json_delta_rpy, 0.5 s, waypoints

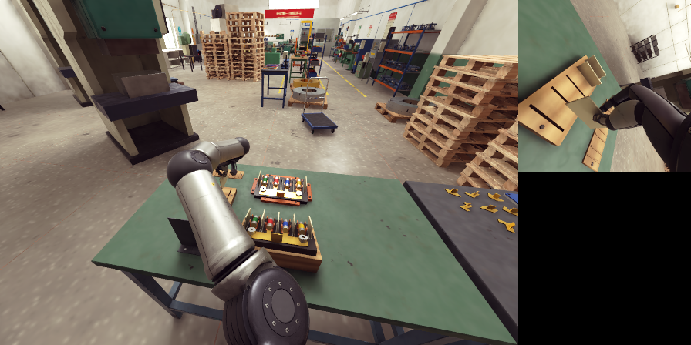R 331 -657 968, 1 -19 -98, 100 -9 3, 0, tips 13 34 104, 14 46 105, 5 38 54, -9 35 48. Base. Head -80 38. Camera 66 -88 1457, 14 -78 -62, -98 -17 0

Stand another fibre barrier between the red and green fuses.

{"arm": {"position": {"x": -169.2, "y": -71.8, "z": 13.4}, "rotation": {"roll": -2.5, "pitch": 2.9, "yaw": -1.1}, "grip": 0.01, "thumb": {"thumb_x": 1.1, "thumb_y": 8.7, "thumb_z": -2.9}, "index": {"index_x": 1.1, "index_y": -7.7, "index_z": -2.9}, "middle": {"middle_x": 0.0, "middle_y": -0.1, "middle_z": -0.2}, "ring": {"ring_x": 0.0, "ring_y": 0.0, "ring_z": 0.6}}, "base": {"forward": -0.2, "left": 0.0, "turn_left": 0.0}}
